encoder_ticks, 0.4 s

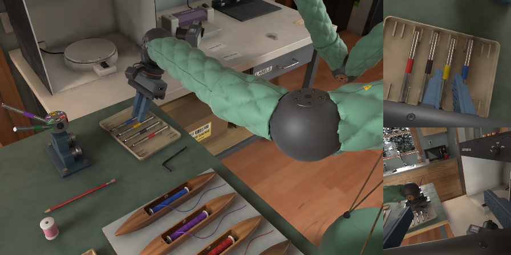R joints 5 30 30 135 -116 62 -11, 642 -461 323, 93 36 -7, 36 -93 2, 110. L joints 80 6 -92 68 -122 89 105, 942 -104 43, 31 28 -91, 66 -75 0, 17. Torso joints 643. Camera 807 681 643, -2 -77 -64, -100 2 0
2106,2392,2388,3581,724,2754,1920,110,2962,2118,1002,2819,658,3065,3246,17,643

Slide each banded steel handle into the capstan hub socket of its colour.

2106,2392,2389,3581,725,2754,1920,110,2950,2117,996,2799,650,3045,3238,17,643
